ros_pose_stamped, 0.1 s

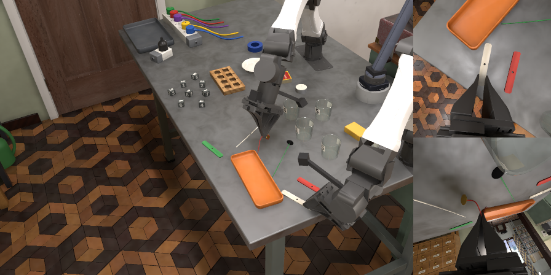R 410 111 46, 47 35 -81, -36 92 18, 1. L 392 361 15, 31 -38 -87, -84 -54 -7, 14. Camera 748 987 828, -15 -75 -64, -96 26 -9
right_pose: {position: {x: 0.4101, y: 0.1114, z: 0.0459}, orientation: {x: -0.149, y: 0.940, z: 0.141, w: 0.272}}
right_gripper: {position: 0.0010}
left_pose: {position: {x: 0.3921, y: 0.3605, z: 0.0148}, orientation: {x: 0.843, y: -0.473, z: 0.238, w: 0.094}}
left_gripper: {position: 0.0139}

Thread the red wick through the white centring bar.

right_pose: {position: {x: 0.4099, y: 0.1115, z: 0.0458}, orientation: {x: -0.149, y: 0.940, z: 0.142, w: 0.272}}
right_gripper: {position: 0.0000}
left_pose: {position: {x: 0.3920, y: 0.3606, z: 0.0148}, orientation: {x: 0.843, y: -0.473, z: 0.238, w: 0.093}}
left_gripper: {position: 0.0106}
